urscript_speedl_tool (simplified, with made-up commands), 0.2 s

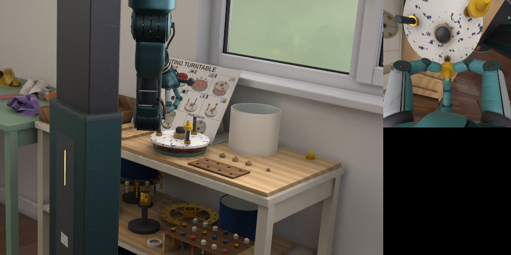R -63 525 2184, 1 100 -1, -74 0 -67, 27, tips 0 -21 135, 19 11 135, -19 11 135. Base. Camera 1449, 1 25 97, 100 -6 0

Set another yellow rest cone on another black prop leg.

speedl(in_tool([-0.042, 0.027, 0.049, 0.05, 0.00, -0.17]), a=5)
rq_move(235)
set_thumb([0.000, 0.000, 0.000])
set_index([0.000, 0.000, 0.000])
set_middle([0.000, 0.000, 0.000])
set_base([0.000, 0.000, 0.00])
